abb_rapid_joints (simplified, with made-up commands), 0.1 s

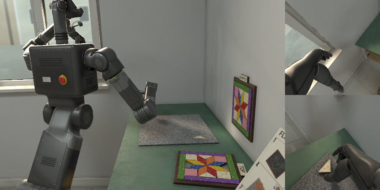R joints 11 32 -11 103 50 -72 -25, 439 -237 45, -1 0 -100, 75 66 -1, 45, tips 15 6 125, 15 87 126, 7 44 74, -10 40 66, -22 39 59. L joints 103 50 -57 119 83 -109 64, 388 200 478, 0 0 -100, -100 0 0, 96, tips 15 12 123, 21 -106 124, 4 -106 125, -13 -107 122, -28 -104 102. Torso joints 366. Base. Camera -929 -822 527, 89 39 -23, 39 -92 -4
T_ROB_R: MoveAbsJ [11.5,31.8,-11.5,102.7,49.5,-72.2,-24.5], v10, fine, tool0;
T_ROB_R: g_MoveTo 44.9;
T_ROB_R: Set_thumb [14.8,5.6,124.8];
T_ROB_R: Set_index [15.0,87.5,125.6];
T_ROB_R: Set_middle [6.7,43.6,73.7];
T_ROB_R: Set_ring [-10.2,40.3,65.9];
T_ROB_R: Set_little [-21.8,39.3,59.1];
T_ROB_L: MoveAbsJ [103.3,50.0,-57.3,119.4,83.0,-109.2,63.9], v10, fine, tool0;
T_ROB_L: g_MoveTo 96.0;
T_ROB_L: Set_thumb [15.0,12.0,123.1];
T_ROB_L: Set_index [21.1,-105.7,124.2];
T_ROB_L: Set_middle [4.0,-106.2,125.3];
T_ROB_L: Set_ring [-12.5,-106.9,121.5];
T_ROB_L: Set_little [-28.1,-104.4,102.2];
Set_torso [366.1];
Set_base [0.0,0.0,0.0];

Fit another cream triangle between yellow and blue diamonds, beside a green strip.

T_ROB_R: MoveAbsJ [11.3,31.6,-11.5,102.6,49.3,-71.9,-24.6], v20, fine, tool0;
T_ROB_R: g_MoveTo 44.6;
T_ROB_R: Set_thumb [14.8,5.7,124.8];
T_ROB_R: Set_index [15.1,87.3,125.6];
T_ROB_R: Set_middle [6.7,43.6,73.8];
T_ROB_R: Set_ring [-10.2,40.3,65.3];
T_ROB_R: Set_little [-21.2,39.4,58.3];
